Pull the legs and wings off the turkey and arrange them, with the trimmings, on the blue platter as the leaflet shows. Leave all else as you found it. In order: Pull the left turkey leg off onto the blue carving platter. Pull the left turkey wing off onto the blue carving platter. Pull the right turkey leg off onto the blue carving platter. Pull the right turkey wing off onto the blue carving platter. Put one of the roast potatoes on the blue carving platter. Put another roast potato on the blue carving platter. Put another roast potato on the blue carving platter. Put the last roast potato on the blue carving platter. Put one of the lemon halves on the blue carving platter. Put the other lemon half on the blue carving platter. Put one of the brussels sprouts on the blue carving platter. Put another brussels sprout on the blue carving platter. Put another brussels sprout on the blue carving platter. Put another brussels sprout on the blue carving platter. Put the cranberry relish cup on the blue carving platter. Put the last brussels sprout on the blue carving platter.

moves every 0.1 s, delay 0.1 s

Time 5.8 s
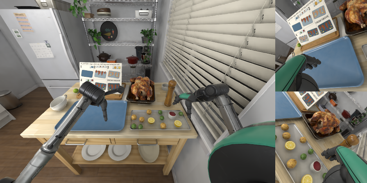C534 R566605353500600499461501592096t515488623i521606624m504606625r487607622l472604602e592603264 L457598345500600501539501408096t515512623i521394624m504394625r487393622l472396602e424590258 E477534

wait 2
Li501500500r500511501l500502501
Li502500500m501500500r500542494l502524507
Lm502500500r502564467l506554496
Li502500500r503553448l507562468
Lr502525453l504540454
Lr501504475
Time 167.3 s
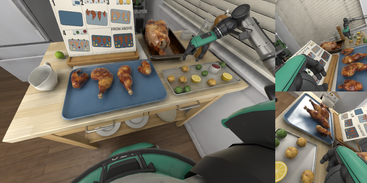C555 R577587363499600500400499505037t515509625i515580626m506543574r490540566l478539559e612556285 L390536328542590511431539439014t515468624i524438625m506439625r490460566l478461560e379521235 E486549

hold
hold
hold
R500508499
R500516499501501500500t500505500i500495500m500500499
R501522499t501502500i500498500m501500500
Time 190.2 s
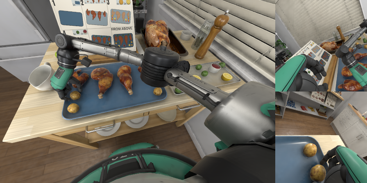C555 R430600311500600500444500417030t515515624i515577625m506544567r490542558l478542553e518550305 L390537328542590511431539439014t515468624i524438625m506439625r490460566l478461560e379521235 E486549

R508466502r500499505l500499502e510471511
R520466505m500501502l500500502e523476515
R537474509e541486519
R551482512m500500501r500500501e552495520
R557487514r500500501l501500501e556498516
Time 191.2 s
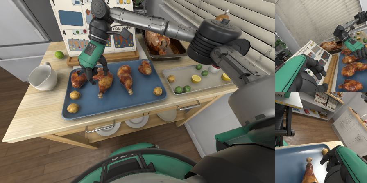C555 R467580320499600500444500417031t515515624i515578625m506544574r490540566l479540559e557538317 L390536328542590511431539439014t515468624i524438625m506439625r490460566l478461560e379521235 E486549

R558498514e547501492
R558499514e544500490
R558499515e543499487
R558500515
R558500514
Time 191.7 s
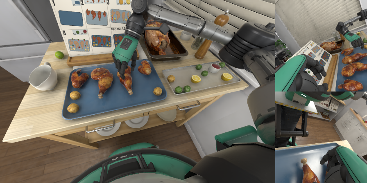C555 R496579328499600500444500417031t515515624i515578625m506544574r490540566l478539560e581538313 L390536328542590511431539439014t515468624i524438625m506439625r490460566l478461560e379521235 E486549

R558502514e534497483
R558503514e533495481
R557504514e529497481
R557505514e525499482
R557507514e522500482
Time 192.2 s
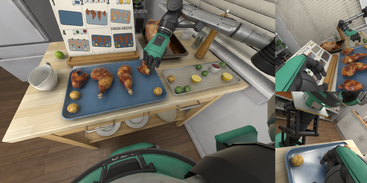C555 R526580335499600500444500417031t515515624i515578625m506544574r490540566l478539560e599537303 L390536328542590511431539439014t515468624i524438625m506439625r490460566l478461560e379521235 E486549

R555510514e519501483
R546513512
R533516508
R518513504
hold
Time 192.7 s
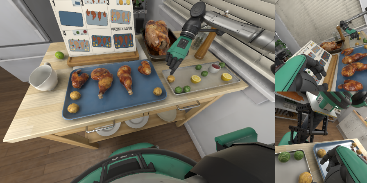C555 R550586341499600500444500417031t515515624i515578625m506544574r490540566l478539560e607539296 L390537328542590511431539439014t515468624i524438625m506439625r490460566l478461560e379522235 E486549

R501501500
hold
hold
R499501501500497500500t500497500i500503500
R499503501500494500500
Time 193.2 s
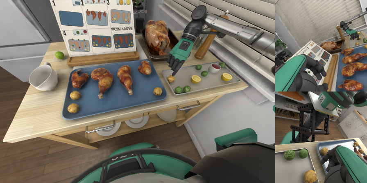C555 R552587342500600500444500417031t515515624i515578625m506544574r490540566l478539560e608539295 L390537328542590511431539439014t515468624i524438625m506439625r490460566l478461560e379522235 E486549

R499506501500490500500
R500508502500486500500
R500509502500484499500
R499509502500483499500
R499509501500483500500
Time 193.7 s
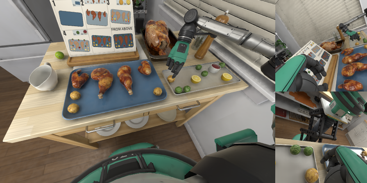C555 R552591342500600500464500407035t515513624i515581625m506544574r490540566l478539560e604540299 L390537328542590511431539439014t515468624i524438625m506439625r490460566l478461560e379522235 E486549

R499510501500485500500
R500513501501490500500
R500517501501494500500t500504500i500497500
R500518500t500506500i500495500e497501503
R500516500i500495500e498501502
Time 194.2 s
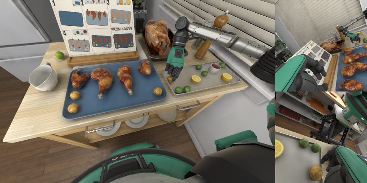C555 R552599343500600500483500401031t515515624i515579625m506544574r490540566l478539560e600543302 L390537328542590511431539439014t515468624i524438625m506439625r490460566l478461560e379521235 E486549

R500508500t500504500i500495500
Rt500504500i500495500
Ri500495500
Rt500504500i500498500
R500493500i501496499
R500485500t501510498i501490498m500500497r500500497l501501498
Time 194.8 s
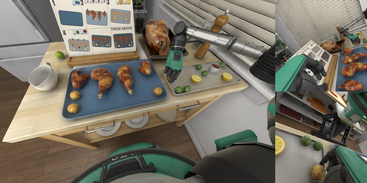C555 R552601343500600501483501401024t515519625i515574626m506544574r490540566l478539560e600543302 L390536328542590511431539439014t515468624i524438625m506439625r490460566l478461560e379521235 E486549

R500475500t501516496i502483496
R500470499t502517496m500500497r500500497l501501497
R500474499t501517496i502482496m500500497r500500497l501500498
R500482500m500500497r500500497l500500498
R500491500m500500497r500500497l500500498
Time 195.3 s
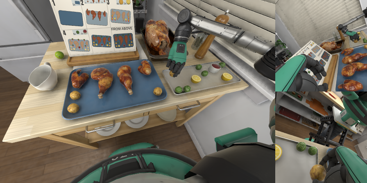C555 R552590343500600501483501401021t515521624i515572625m506544571r490540563l479540557e601540302 L390536328542590511431539439014t515468624i524438625m506439625r490460566l478461560e379521235 E486549

Rm500500497r500500497l500500498
hold
Rm500500497r500501497l500501498
R500499500
R497494499500503500500m500500497l500501498
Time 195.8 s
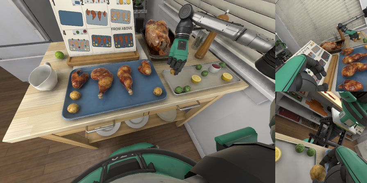C555 R552587343500600501483500401022t515521624i515572625m507544566r490541558l479540553e601539302 L390536328542590511431539439014t515468624i524438625m506439625r490460566l479461560e379521235 E486549

R491489497500507500500
R477487493500512500500m500501498r500501499l500501498
R462490489499516500500e495497504
R453499486499517500500e493499505
R452509486500517500500r499501499
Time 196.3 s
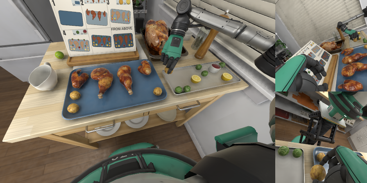C555 R540583340500600500465500406022t515521624i515572625m507545563r490542557l478542551e600538302 L390536328542590511431539439014t515468624i524438625m506439625r490460566l478461560e379521235 E486549

R461521488500516500500
R473528492500515501500
R487530496500510501500
R496528499t501513498i502487498
R500522500t500504499i500496499
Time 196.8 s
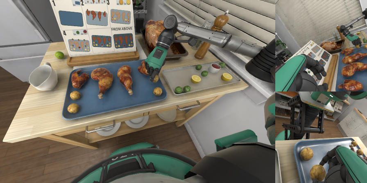C555 R526595335501600500444500417022t515521624i515572625m507545563r490542556l478542551e597542304 L390537328542590511431539439014t515468624i524438625m506439625r490460566l478461560e379522235 E486549

R500516500t500499500i500501500
R500508500t500499500i500501500
R500503499t500498500i500502500
Rt500498500i500502500
Rt500496500i500504500
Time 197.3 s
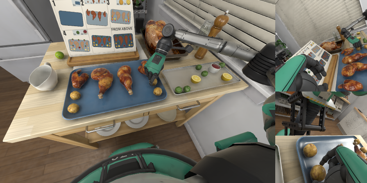C555 R526601335501600500444500417026t515519624i515574625m507545563r490542556l478542551e597545303 L390537328542590511431539439014t515468624i524438625m506439625r490460566l478461560e379522235 E486549

Ri500503500
R500498500m500499502r500499502l500499501
R500489500m500499506r500499504l500498504e501493501
R500479500t500498500i500502500m500500507l501497504
R502470500500503500500t500494500i500506500m500500506r500499506l501499505
R507465500500506500500i500506500m500500506
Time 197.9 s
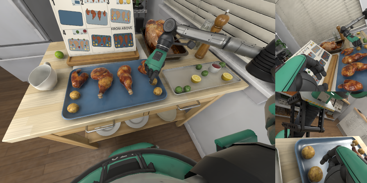C555 R526595335501600500444500417032t515515624i515579625m507544569r490541560l478539554e598542303 L390536328542590511431539439014t515468624i524438625m506439625r490460566l478461560e379521235 E486549

R523467501500511500500r500499505l500500502
R539473503500515501500r500500502l500500502
R551481504500516501500m500500501r500500502
R556488504499514500500l501500502e530492468
R557494504499512500500m500500501r500500501e526492469
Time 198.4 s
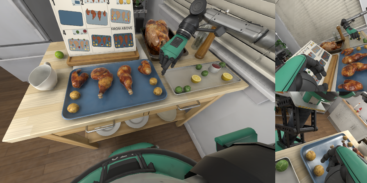C555 R543581337500600500427500432039t515509624i515584625m507544574r490540565l478539558e609538294 L390536328542590511431539439014t515468624i524438625m506439625r490460566l478461560e379521235 E486549

R557497505500512500500
R557501504500512500500l500500501
R556505504500513499500
R554512504500514499500
R548517504500515500500
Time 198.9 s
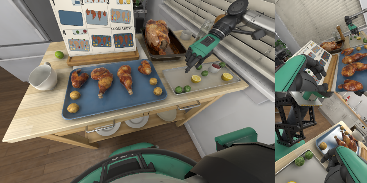C555 R575582339500600500412500452039t515509624i515584625m507544574r490540566l478539560e622536276 L390536328542590511431539439014t515468624i524438625m506439625r490460566l478461560e379521235 E486549

R532517503500513500500
R516515501500510500500
R505509501
R501503500
R499500500500500499500
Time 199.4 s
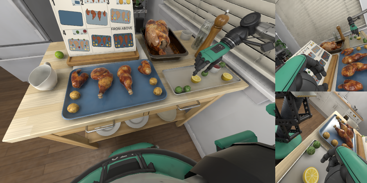C555 R584588340499600500406499465039t515509624i515584625m507544574r490540566l478539560e624536272 L390536328542590511431539439014t515468624i524438625m506439625r490460566l478461560e379521235 E486549

hold
hold
R502507500
R503514501
R503520501
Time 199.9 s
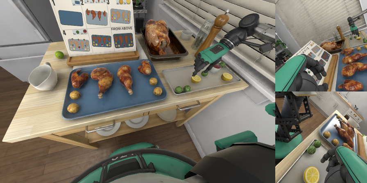C555 R584590340500600500406500465039t515509624i515584625m507544574r490540566l478539560e624536272 L390536328542590511431539439014t515468624i524438625m506439625r490460566l478461560e379521235 E486549

R502521501t500503500i500497500
R500519500t500505500i500495500
R500515500i500495500
R500508499t500504500i500495500
Rt500504500i500495500
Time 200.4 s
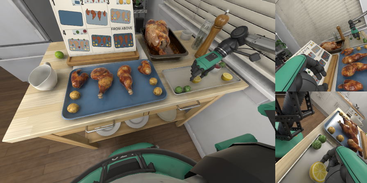C555 R585600340500600500406500465033t515513624i515579625m507544574r490540566l478539560e623537273 L390536328542590511431539439014t515468624i524438625m506439625r490460566l478461560e379521235 E486549

R500500500i500495500
R500499500t500504500i500495500
R500493500t501500500i500499500
R500486500t501507499i501493499m500500499r500500499l501500499
R500478500t501514498i502487498m500500497r500500497l501500497
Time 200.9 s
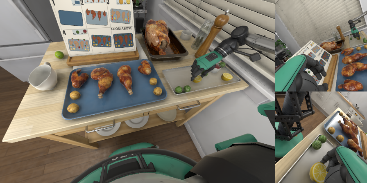C555 R585598340500600500406500465029t515516624i515575625m507544574r490540566l478539560e623537273 L390536328542590511431539439014t515468624i524438625m506439625r490460566l479461560e379521235 E486549

R500472500t501518497i502483497
R500475500m500500497r500500497
R500483499t501518497i502482496m500500497r500500497l501500498
R500492499m500500497l501500498
Rm500500497r500500497l500500498
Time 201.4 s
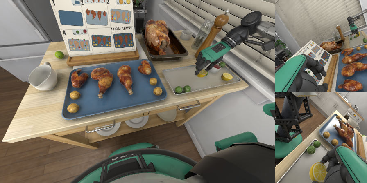C555 R585588340500600500406500465025t515518624i515573625m507544570r490540562l479539556e624536272 L390536328542590511431539439014t515468624i524438625m506439625r490460566l478461560e379521235 E486549

Rm500500497r500500497l500500498
hold
R499499500m500500497r500501497l500501498
R493494498500497500500
R484488495500494500500m500500497l500501498
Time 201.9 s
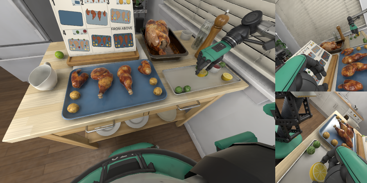C555 R584587340500600500407500464025t515518624i515573625m507544565r490541558l478540553e624536272 L390536328542590511431539439014t515468624i524438625m506439625r490460566l478461560e379521235 E486549

R469485491500492500500
R455486487500491500500m500501498r500501499l500501499
R447489484500491500500
R446492484500493500500
R446495483500494500500r499502499e493498515
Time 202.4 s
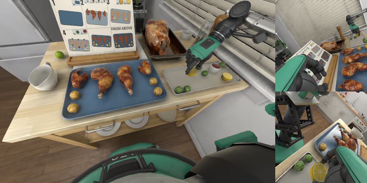C555 R565581334500600500412500452026t515518624i515573625m507545563r490542556l478541551e622536275 L390536328542590511431539439014t515468624i524438625m506439625r490460566l478461560e379521235 E486549

R446496483500494501500
R446496484500494501500
R445498484500495501500
R445498484500495501500
R445499483500495501500
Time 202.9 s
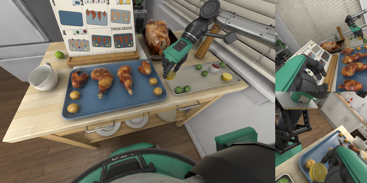C555 R536579326500600500418500443026t515518624i515573625m507545563r490543556l478542551e616536286 L390536328542590511431539439014t515468624i524438625m506439625r490460566l479461560e379521235 E486549

R445500483500496500500e476501528
R446500483500496500500e471500529
R446500484500495501500e468500529
R445501484500495501500
R445503484500495501500
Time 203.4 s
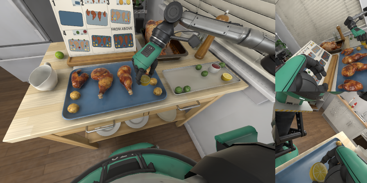C555 R508579317500600500423500436026t515518624i515573625m507545563r490543556l478542551e602537301 L390536328542590511431539439014t515468624i524438625m506439625r490460566l478461560e379521235 E486549

R445502484500495501500
R446503484500495501500e455500522
R446504484501495501500e452498519
R446505484501495501500e448500516
R445506484500494501500e447502512
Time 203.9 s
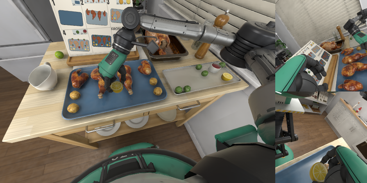C555 R480581308500600500430500429026t515518624i515573625m507545563r490543556l478542551e579538313 L390536328542590511431539439014t515468624i524438625m506439625r490460566l478461560e379521235 E486549

R446508484500494500500
R447511485501493501500
R452517486501491501500
R460523489500489501500
R477527494500492501500e471511495
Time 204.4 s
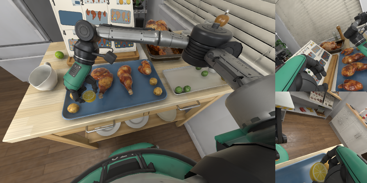C555 R453587300500600500440500420026t515518624i515573625m507545563r490543556l478542551e551541317 L390536328542590511431539439014t515468624i524438625m506439625r490460566l478461560e379521235 E486549

R492528499t500513498i501487498
R500523501t500504499i500496499
R502517501t500499500i500501500
R501508501t500499500i500501500
Rt500498500i500502500
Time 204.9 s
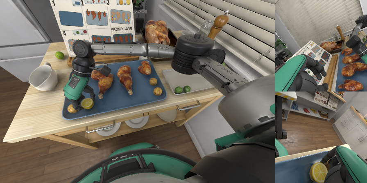C555 R449599299500600500444500417028t515516624i515575625m507545563r490543556l478542551e543547315 L390537328542590511431539439014t515468624i524438625m506439625r490460566l478461560e379522235 E486549

R500500500t500498500i500502500
Rt500495500i500506500m500500502r500499501l500499501
Ri500505500m500499506r500499502l500499504
Rt500498500m500498507r500498506l500499503
R500498500m500499507r500499504l501499506
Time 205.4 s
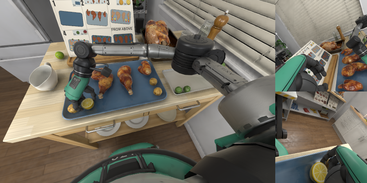C555 R449600300500600500444500417036t515512624i515581625m507544566r490542557l478541553e543547315 L390537328542590511431539439014t515468624i524438625m506439625r490460566l478461560e379522235 E486549

R500492500m500500506r500499507l501499504
R500483500l500500503
R500471500r500499503l500500502
R500461499r500500502l501500501e500479503
R500456499m500500501
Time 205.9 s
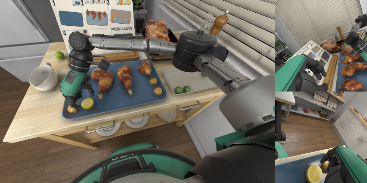C555 R449591300499600500444499417035t515512624i515581625m507544574r490540565l478540558e543544315 L390537328542590511431539439014t515468624i524438625m506439625r490460566l478461560e379522235 E486549

R501458499r500500501l501500501
R500467500
R500479500
R500490500
hold
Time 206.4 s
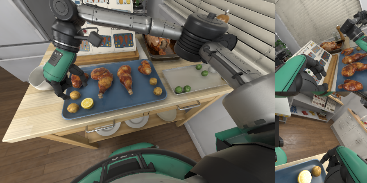C555 R449574299500600500444500417035t515512624i515581625m507544574r490540566l479540559e543535316 L390536328542590511431539439014t515468624i524438625m506439625r490460566l478461560e379521235 E486549

hold
hold
B501501496
B503501484
B505502468
B508502452
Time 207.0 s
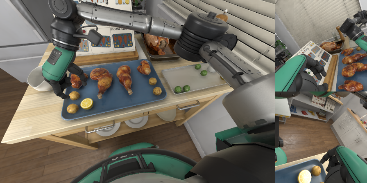C555 R449574300500600500444500417035t515512624i515581625m507544574r490540566l479540560e543535316 L390536328542590511431539439014t515468624i524438625m506439625r490460566l479461560e379521235 E486549

B511503440
B512503432
B512504429
B512503431
B511503439
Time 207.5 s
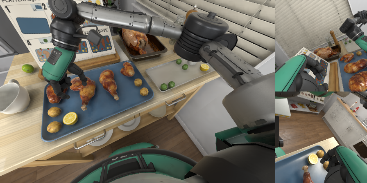C555 R449574299500600500444500417035t515512624i515581625m507544574r490540566l479540560e545535315 L390536328542590511431539439014t515468624i524438625m506439625r490460566l478461560e379521238 E486550

B508502451
B506502466
B503501484
hold
hold
